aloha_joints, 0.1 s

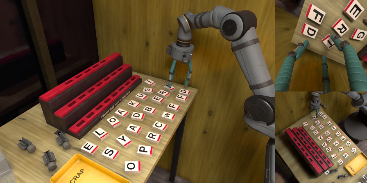R joints 15 13 31 78 -21 82 -34, 588 -226 45, 5 1 -100, 31 95 2, 84. Torso joints 576. Base. Camera 323 637 571, 41 -72 -55, -87 -50 0
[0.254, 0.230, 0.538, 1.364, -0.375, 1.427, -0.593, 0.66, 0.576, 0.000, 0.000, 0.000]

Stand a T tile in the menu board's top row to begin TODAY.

[0.222, 0.262, 0.544, 1.360, -0.357, 1.395, -0.428, 0.43, 0.576, 0.000, 0.000, 0.000]
